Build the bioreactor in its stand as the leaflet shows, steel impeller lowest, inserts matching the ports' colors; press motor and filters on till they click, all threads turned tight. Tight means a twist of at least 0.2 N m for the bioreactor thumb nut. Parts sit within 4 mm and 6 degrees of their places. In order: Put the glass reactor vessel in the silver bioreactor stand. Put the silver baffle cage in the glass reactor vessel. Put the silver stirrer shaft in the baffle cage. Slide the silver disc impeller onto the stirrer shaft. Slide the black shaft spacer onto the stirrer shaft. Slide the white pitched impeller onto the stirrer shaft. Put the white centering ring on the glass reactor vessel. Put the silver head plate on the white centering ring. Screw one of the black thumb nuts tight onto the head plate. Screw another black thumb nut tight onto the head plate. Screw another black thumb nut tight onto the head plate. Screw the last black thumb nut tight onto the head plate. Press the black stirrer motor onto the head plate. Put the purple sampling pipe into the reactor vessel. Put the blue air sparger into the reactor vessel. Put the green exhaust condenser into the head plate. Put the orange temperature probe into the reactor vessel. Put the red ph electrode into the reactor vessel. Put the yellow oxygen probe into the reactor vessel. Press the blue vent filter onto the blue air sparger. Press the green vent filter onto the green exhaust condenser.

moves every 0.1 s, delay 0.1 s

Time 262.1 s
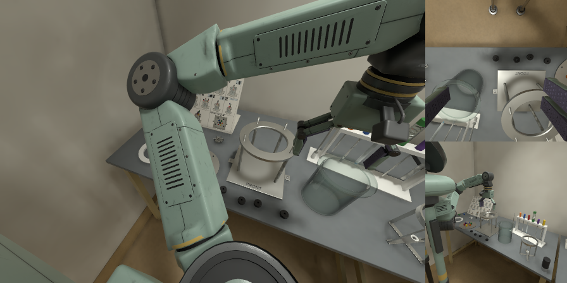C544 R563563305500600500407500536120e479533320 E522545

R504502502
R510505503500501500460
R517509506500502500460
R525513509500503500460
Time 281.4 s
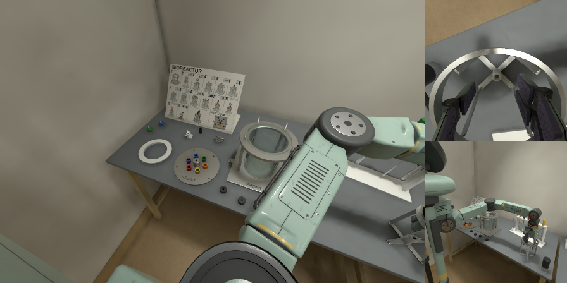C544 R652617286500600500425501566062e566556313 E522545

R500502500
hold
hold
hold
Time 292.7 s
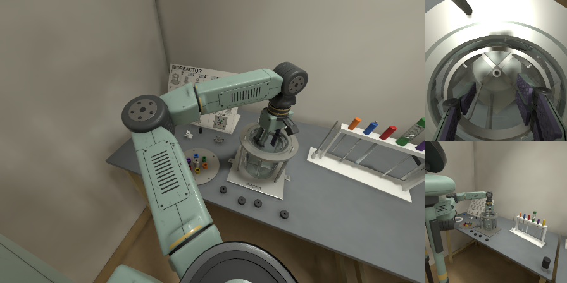C544 R551602354501600500409501459058e466554323 E522545

R500457500
R502465500501500501461
R512473502502500501500
R523479502503500502500
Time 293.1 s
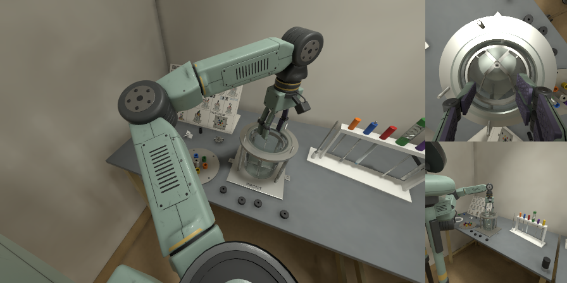C544 R551583354500600501409501459057e469545322 E522545

R535484503504500502500
R545486505505501502500
R549489505506501503500
R552492505507501503500
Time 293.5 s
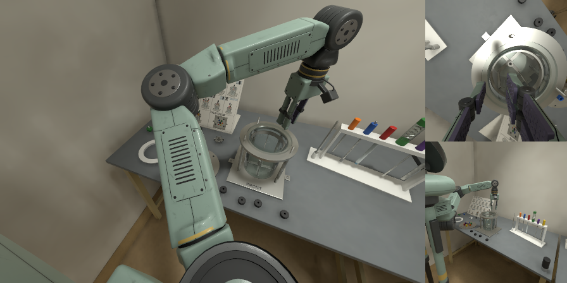C544 R565575355498600506408500460026e484539325 E522545

R552494505507501502500
R551495506506501502500
R550496506506501502500
R551498506507501502500
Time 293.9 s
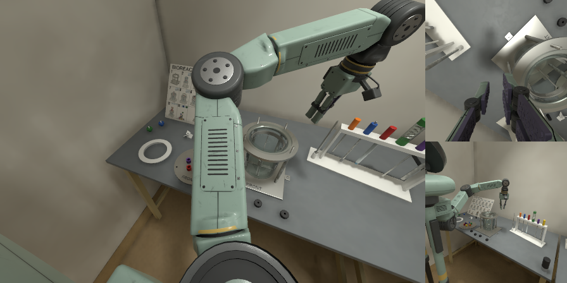C544 R588572358493599515408499461019e508535327 E522545

R551500507507500502500
R550503508507501502500
R541508508506501501500
R530511508505501501500
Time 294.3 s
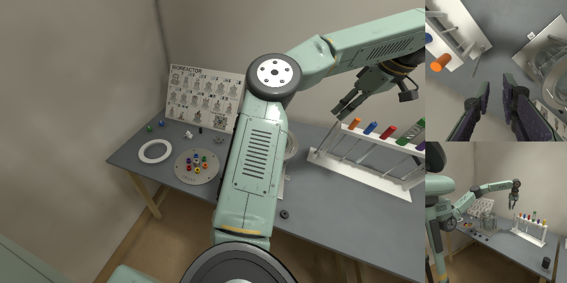C544 R609572361489597523408499462019e532535324 E522545

R516512507
R506512505502500500500
R501508504
hold
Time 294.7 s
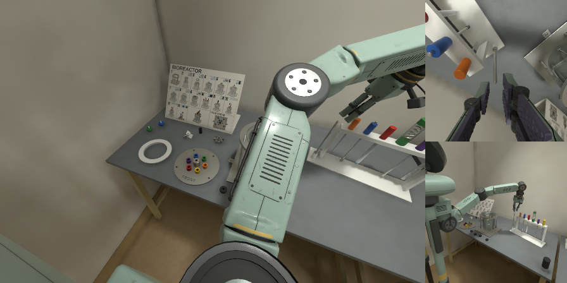C544 R618576363488595527407499462019e541538322 E522545

hold
hold
R500504501
R499508502
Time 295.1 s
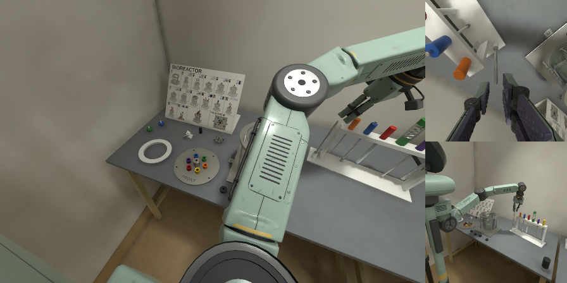C544 R618577364488595528407500462019e541539322 E522545

R498515505501501499500
R497521507
R497524507
R498524507
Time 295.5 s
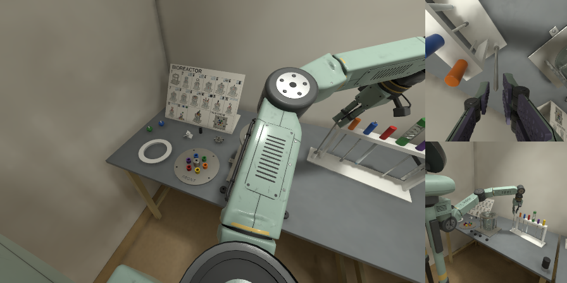C544 R617584366489595529407501463019e538541324 E522545

R498521506
R497519505
R498513504
R499509503
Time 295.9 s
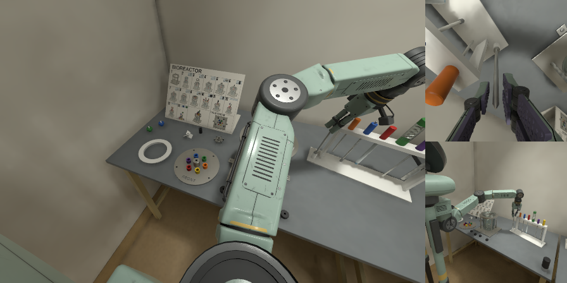C544 R616593368489595529407501463019e536545327 E522545

R500505502
hold
hold
R500499499500500500481
hold
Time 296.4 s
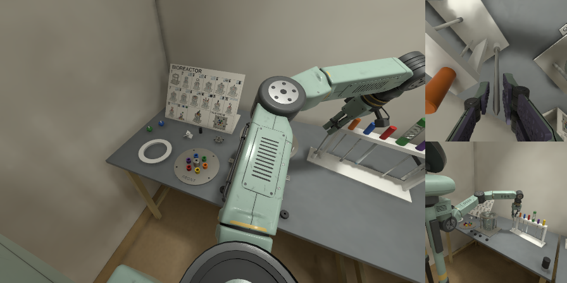C544 R616595369489595529407501463019e536546327 E522545

hold
hold
hold
hold
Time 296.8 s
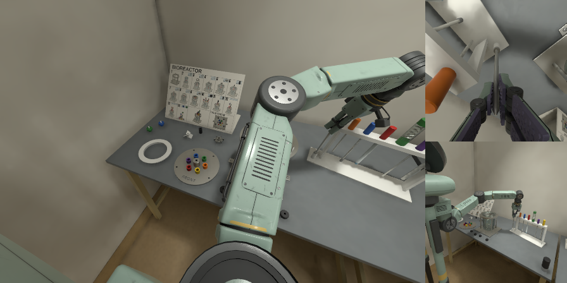C544 R616595369489595529407501463008e536546327 E522545

hold
hold
hold
hold
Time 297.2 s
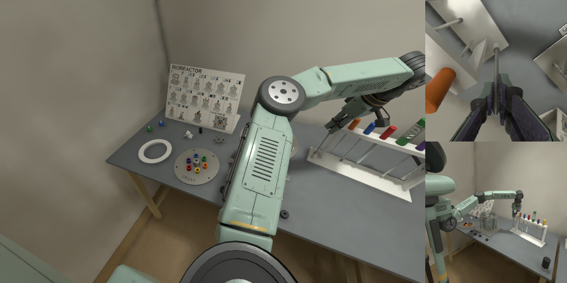C544 R616595369489595529407501463007e536546327 E522545

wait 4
R500494500
R500487500
R500476499500501500500
R500466499500502500500
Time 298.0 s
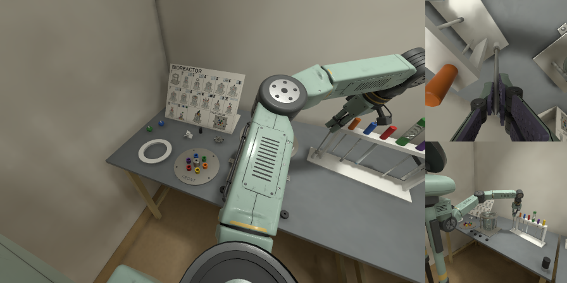C544 R616592369489595529407501463007e536545327 E522545

R497459499500506500500
R493455498500511500500
R485454498500514500500
R479455496500515500500
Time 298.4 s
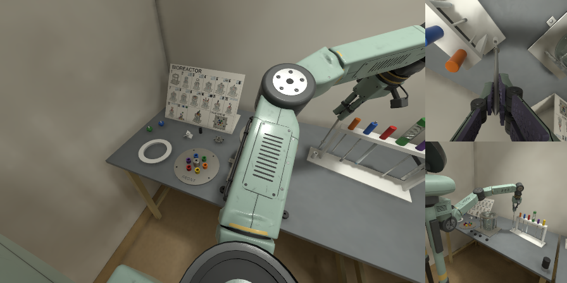C544 R614576368492595530404501472007e535538324 E522545

R472460494500515500500e468485500
R465463492500515500500e463491504
R460469491500515501500e458493503
R455472490500515501500
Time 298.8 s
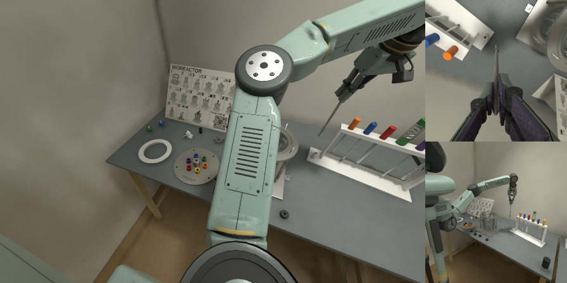C544 R603558366500595531400501495007e522531323 E522545

R453476489499515500500
R452479490499515500500
R451481490499516501500
R451482489499516501500
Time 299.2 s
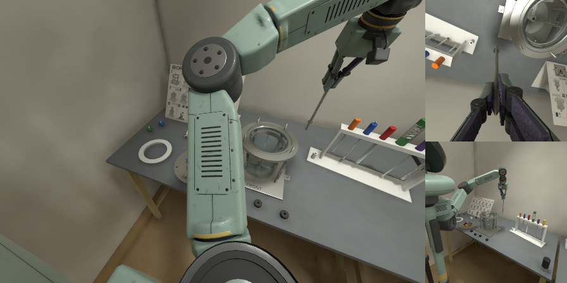C544 R585548362506595531401501515007e500529322 E522545

R450484489499515501500
R451487489499515501500e457506489
R456493490499513501500e461507489
R466501492499510500500e469511493
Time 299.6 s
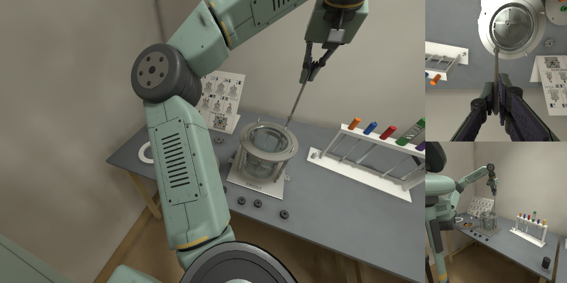C544 R561539356513595529409501541007e480530318 E522545

R479512496499507500500
R490522499499505501500
R497533500
R499543500
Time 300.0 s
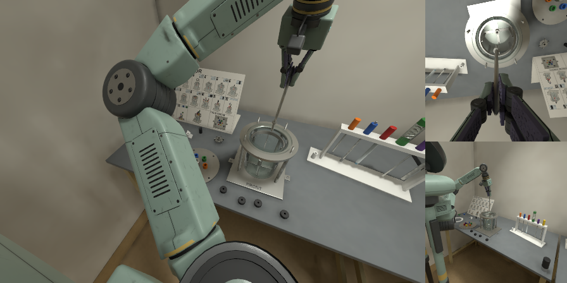C544 R551543354516595526414500552007e469536317 E522545

R499550500
R500551500
R500546499
R500539499
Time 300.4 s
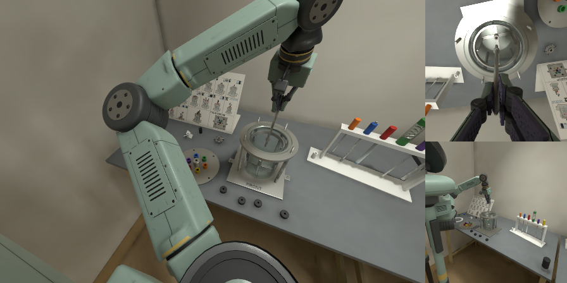C544 R551561354516595526414500552007e463547319 E522545

R500527500
R500517500
hold
R500501500
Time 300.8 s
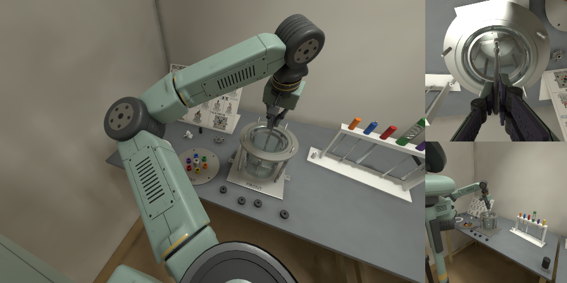C544 R551576354516595526415500552007e460554319 E522545

hold
R500500500
hold
R500502500
R500503500
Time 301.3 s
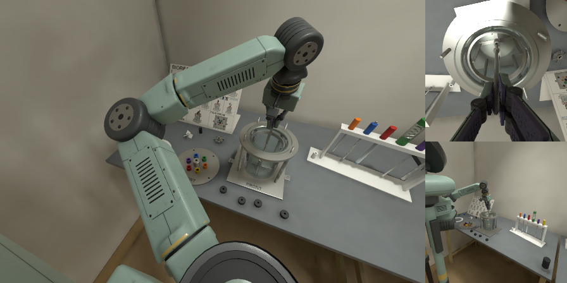C544 R551578354516595526415500552007e460554320 E522545

R499504501
R499505501
R500505500
R500505500
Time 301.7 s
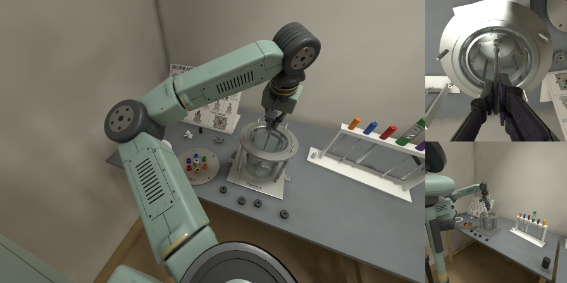C544 R551580354516595526415500552007e459555320 E522545

R500505500
R500505500
R500505500
R500505500
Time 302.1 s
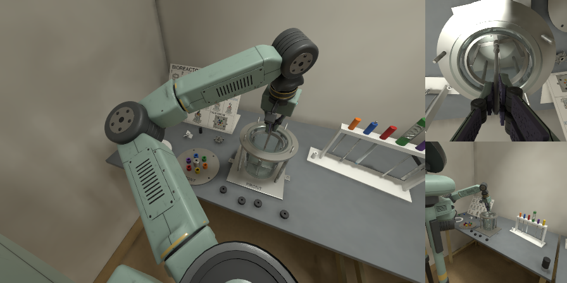C544 R551582354516595526415500552007e459557320 E522545

R500505500
R500505500
R500505500
R500505500
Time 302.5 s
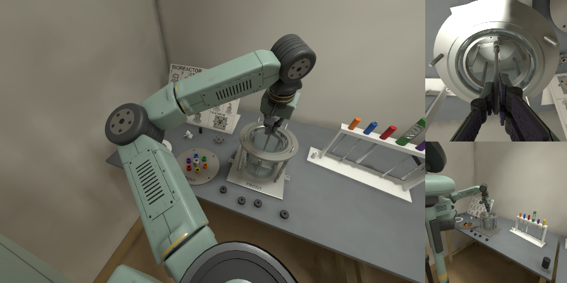C544 R551584354516595526415500552007e459558320 E522545

R500505500
R500505499
R499505499
R499505500
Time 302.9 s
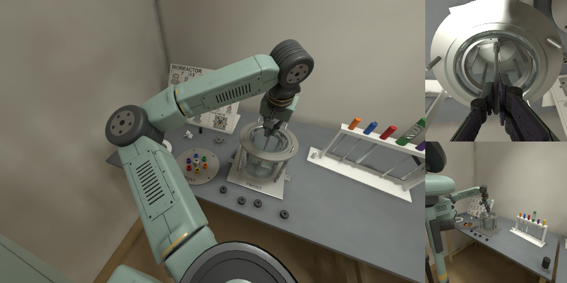C544 R551586354516595526414500552007e458559320 E522545

R500505500
R501504500
hold
R500500500
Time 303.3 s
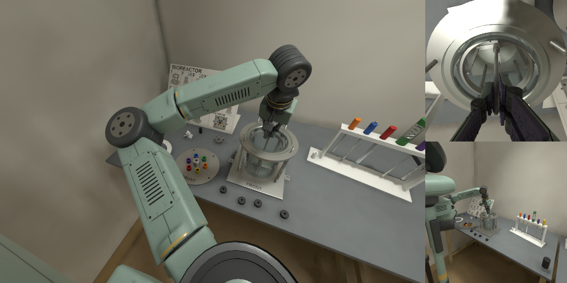C544 R551589354516595526415500552007e458560320 E522545

hold
hold
R500500500500500500517
hold
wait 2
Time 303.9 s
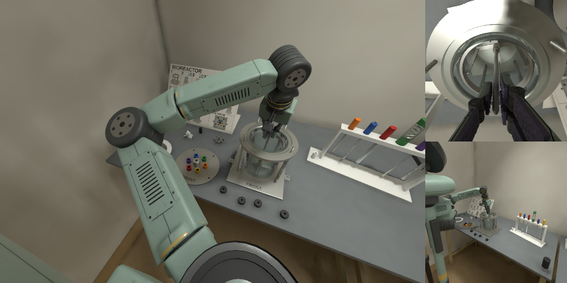C544 R551589354516595526414500552015e458560320 E522545

hold
hold
R500499500
R499495499
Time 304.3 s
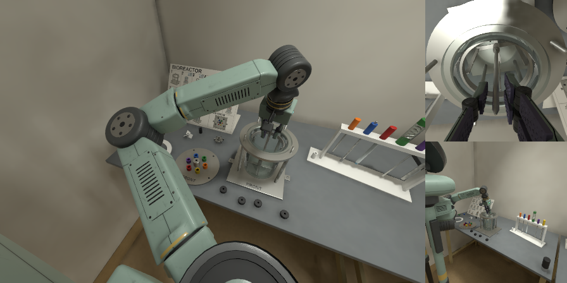C544 R551589354516595526414500552024e458560320 E522545

R498489497
R496479494
R495470492
R494467492500499500500e499477492
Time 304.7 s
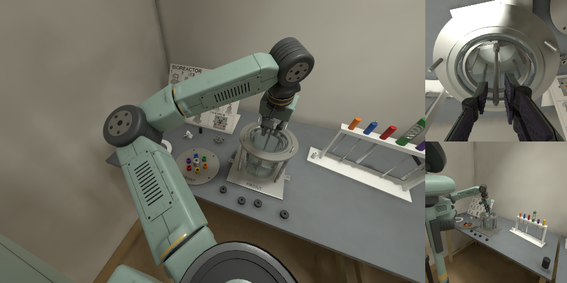C544 R550584352516595526414500552024e457558319 E522545

R493471493499498500506e496470486
R490481502498495501500e496477488
R485491512498492501500e497489493
R479501522497488501500
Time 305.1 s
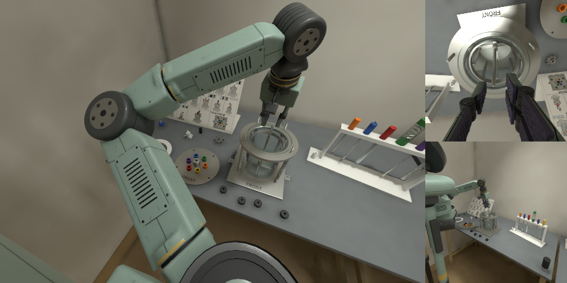C544 R547572350515596526413501548030e456547315 E522545

R474508529496485502500
R474513532496484502500
R474516534496483502500
R473518535496482501500
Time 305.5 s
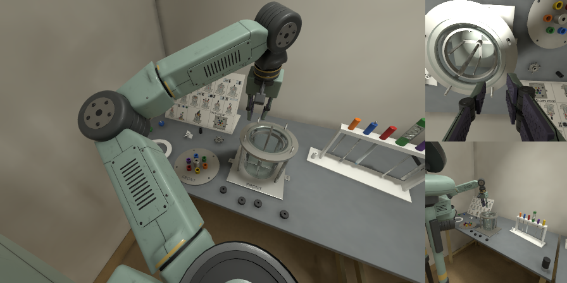C544 R536574362508597522404501529030e455547313 E522545

R473519535496482501500
R474520534495482501500
R475522534495482500500
R477525532496483500500
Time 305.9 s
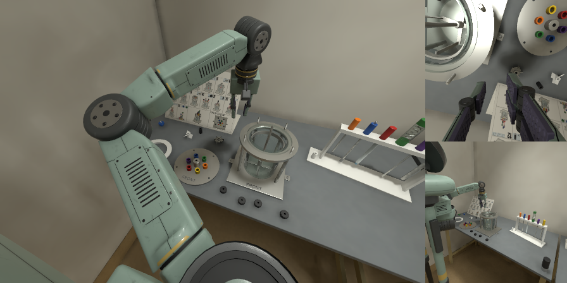C544 R524583377501599516400501503030e456550315 E522545

R477529530496482500500
R481532526496483500500
R483536524496482499500
R486539520497482499500
